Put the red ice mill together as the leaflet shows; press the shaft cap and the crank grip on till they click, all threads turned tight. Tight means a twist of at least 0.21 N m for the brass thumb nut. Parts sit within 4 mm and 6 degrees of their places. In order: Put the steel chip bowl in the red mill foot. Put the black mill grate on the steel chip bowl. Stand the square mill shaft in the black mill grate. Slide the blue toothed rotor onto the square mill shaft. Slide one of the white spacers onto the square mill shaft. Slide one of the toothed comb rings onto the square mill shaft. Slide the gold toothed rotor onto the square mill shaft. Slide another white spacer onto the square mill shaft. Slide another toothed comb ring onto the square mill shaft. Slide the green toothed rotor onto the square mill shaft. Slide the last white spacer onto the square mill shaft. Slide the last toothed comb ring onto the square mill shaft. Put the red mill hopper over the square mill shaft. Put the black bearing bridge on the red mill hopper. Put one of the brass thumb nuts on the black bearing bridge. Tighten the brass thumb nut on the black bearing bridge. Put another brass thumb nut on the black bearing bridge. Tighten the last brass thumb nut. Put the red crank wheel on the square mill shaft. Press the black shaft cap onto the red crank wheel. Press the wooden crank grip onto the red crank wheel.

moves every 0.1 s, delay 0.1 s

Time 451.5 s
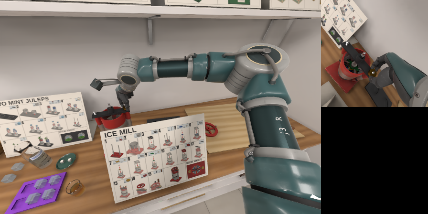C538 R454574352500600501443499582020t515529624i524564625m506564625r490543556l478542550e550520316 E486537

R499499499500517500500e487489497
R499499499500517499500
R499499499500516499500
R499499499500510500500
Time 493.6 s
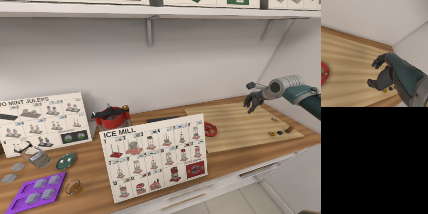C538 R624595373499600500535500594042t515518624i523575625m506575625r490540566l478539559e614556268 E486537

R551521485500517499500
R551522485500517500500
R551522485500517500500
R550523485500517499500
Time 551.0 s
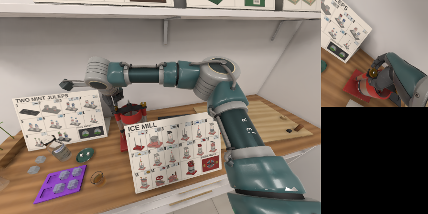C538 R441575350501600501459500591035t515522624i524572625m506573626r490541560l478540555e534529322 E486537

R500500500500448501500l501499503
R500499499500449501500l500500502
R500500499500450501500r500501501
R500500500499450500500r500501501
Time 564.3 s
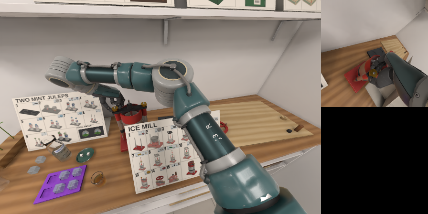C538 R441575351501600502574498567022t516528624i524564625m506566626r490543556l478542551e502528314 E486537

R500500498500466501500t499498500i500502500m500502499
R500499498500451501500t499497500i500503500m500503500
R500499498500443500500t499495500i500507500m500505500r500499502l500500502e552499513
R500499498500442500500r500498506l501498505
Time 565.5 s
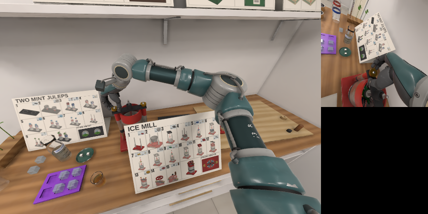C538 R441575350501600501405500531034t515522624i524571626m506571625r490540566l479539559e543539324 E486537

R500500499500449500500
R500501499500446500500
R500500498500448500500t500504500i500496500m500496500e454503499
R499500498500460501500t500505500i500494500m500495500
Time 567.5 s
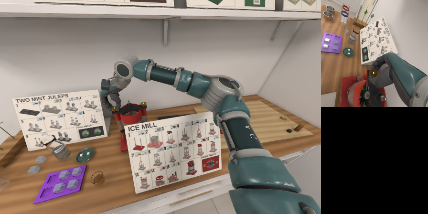C538 R441575350500600501407500538019t516530624i524562625m506566626r491540558l479540553e542542324 E486537

R499500500500552500500
R499500501500554500500m499488495r500501499l500501499
R499500500501556500500e460477493
R499500500500558499500
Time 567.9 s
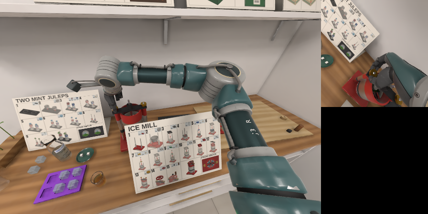C538 R441575350500600500457500590019t516529624i524562625m506565625r490541557l478541552e537531322 E486537

R500500500500558499500r500501499
R501501500500558499500e446494488
R501501500500558499500
R501501499500551499500
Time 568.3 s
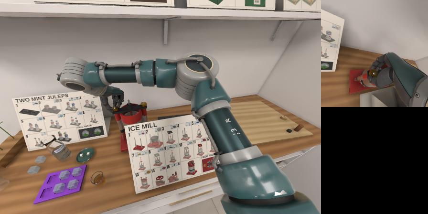C538 R441575351500600501537499593019t516529624i524562625m505565625r490542556l478542551e517526318 E486537

R501501498500536500500t500520493i499491497m500490496r500501500
R501501498500521500500
hold
hold
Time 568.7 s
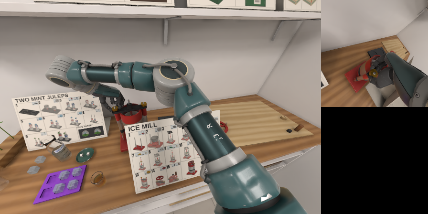C538 R441575351500600501575499566019t515529624i524561625m506565625r490543556l478542551e503528314 E486537

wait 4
R501500497500499500500
hold
hold
hold
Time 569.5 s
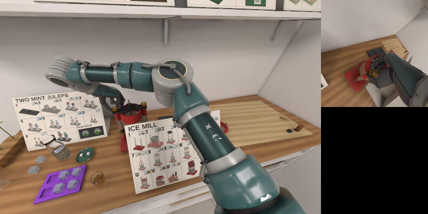C538 R441575351500600502575499566019t515529624i524562625m506565625r490543556l478542551e503528314 E486537

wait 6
Rt499520494m500489496
hold
hold
hold
R500501498
hold
Rt499517495i498493498m500490496
Rt500507498i499497499m500496498
R500501498500497500500t500499500i500501500m500501500
R500501498500492500500t500499500
R500500498500485500500t500498500i500501500m500502500e513494503
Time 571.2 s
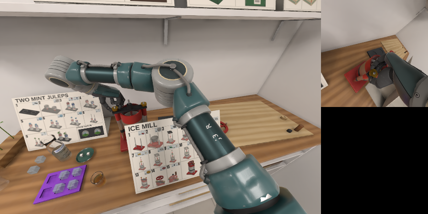C538 R441575351501600502574498567022t516528624i524563625m507567625r490543556l478542551e502528314 E486537

R500500498499469500500t500498500i500502500m500502500
R500499498500453500500t500496500i500505500m500504500
R500499498500444501500t499495500i500508500m500504500r500500503l500498504e552496512
R500498498500443501500t499497500i499506500r500499504l500499503
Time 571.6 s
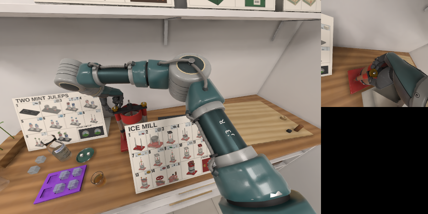C538 R441575351501600501533499594029t516524624i524567625m507570625r490543556l478542551e513526317 E486537

R500499498500442500500i499503500m500501500r500498507l501498506
R500499498500442500500e550518510
R500499499500443501500r500500503l501499504
R500499498500446501500r500500502l500500502
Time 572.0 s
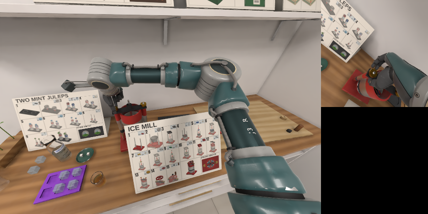C538 R441575350501600501454500589035t515522624i524572625m507572625r490541563l479539558e533529321 E486537

R500500498500448501500
R500499499500449501500l500500501e513527505
R500499500500449501500r500499501
R500499500500449501500e486534507
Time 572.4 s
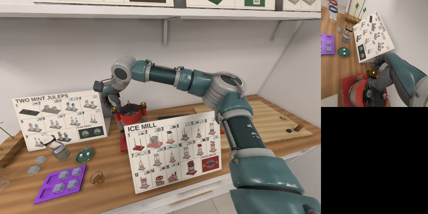C538 R441575350501600502406500535035t515522624i524572625m507572625r490541565l479539559e542539324 E486537

R500500499499449500500
R501501499499446500500
R500500498500446500500t500502500i500497500m500497500
R500500498500457501500t500504500i500495500m500495500e460497497
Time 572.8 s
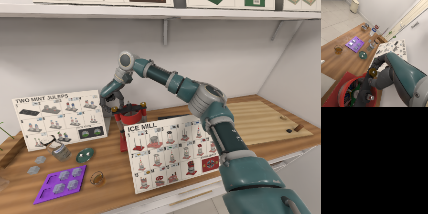C538 R442575350500600501407500463035t515522624i523572625m507572625r490540566l479539560e533550326 E486537

R500500498500473500500t500504500i500495500m500495500
R501499499501487500500t500504500i500495500m500495500
R500499498501496499500t500504500i500495500m500499500
Rt500504500i500495500
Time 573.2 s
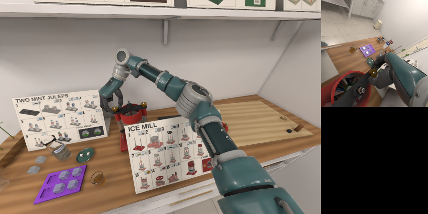C538 R442575350499600501425500433024t515527624i524565625m507567626r490540566l479539560e522549325 E486537

R500500499500501499500t500501500i500497500
R500500499500501500500t501506499i499496499m500494498l500500499
R500500499500502500500t501513497i499493498m499491497r500500497l501500497
R500500499500508500500t501514496i499493497m499490497
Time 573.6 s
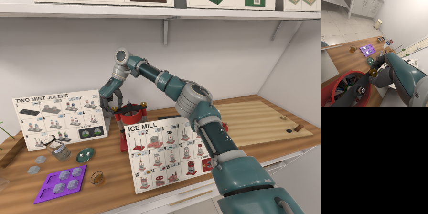C538 R442575350500600501425501434022t515528624i524564626m507567626r490540565l479539559e522549325 E486537

R499500499500517500500t501514496i499492498r500500497
R499499499501534500500t502515495i499493497r500500497l501500497
R499499499501548500500t502517495i498491497m500489496
R499499499500554500500t501519494i498490497r500500497e542486498
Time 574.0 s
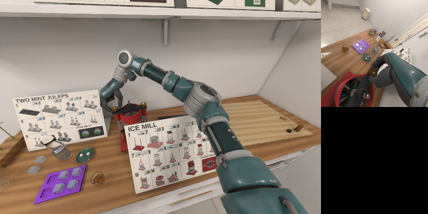C538 R442575350501600501407501463020t516530624i524563625m506566626r491540561l480539555e529550326 E486537

R499499499500553501500t501518494m500488495r500500497l500500498
R498499500500551501500
R498499500500551500500r499501498l500501498
R498499500500551500500
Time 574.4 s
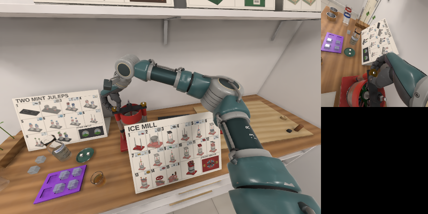C538 R441575350500600500406500535020t516530624i524563625m507566625r491540558l479539553e542543325 E486537

R499499500501552500500
R499499500501553500500t500519494m499489496r500501499l500501499e474473494
R499500500500556500500
R499500500500558500500e454479491
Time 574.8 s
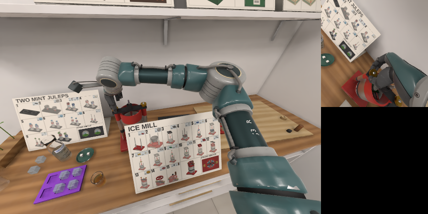C538 R441576350500600501454499589020t516529624i524563625m506565625r490541557l479541552e538532322 E486537

R500500500500558500500m500490496r500501499l500501499
R500500500500558499500
R500500500500558499500
R501500499500553499500e449504487
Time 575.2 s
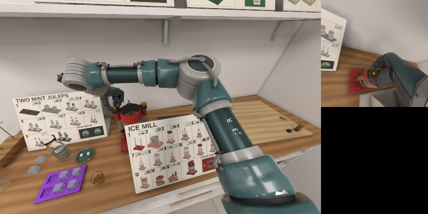C538 R441575351499600501534499594020t515529624i524562625m507565625r490542556l478542551e518526318 E486537

R501500499500539499500
R501500498500524499500
R502500498500511500500
hold
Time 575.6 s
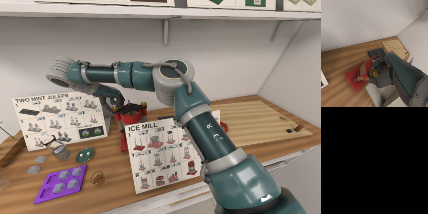C538 R441575351500600501575499566020t514529624i524562625m507566625r490542556l478542551e503528314 E486537

hold
R501500498500498500500t502513496i499495498m499493497r500501500
R501500498500497500500t500503499i500499499m500498499r500501500
R501500498500491500500t500499500i500501500m500501500r500499500
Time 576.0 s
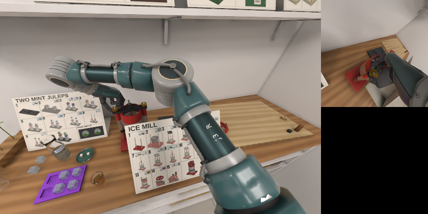C538 R441575351500600501575499566020t514529624i524562625m507566625r490542556l478542551e503528314 E486537

R500500498500482500500t500499500i500501500m500501500r500499500
R500499498500466500500t499498500i500502500m500502500
R500499498500451500500t499498500i500502500m500503500e543493511
R501499498500443500500t499495500i500507500m500505500r500499502l500499501
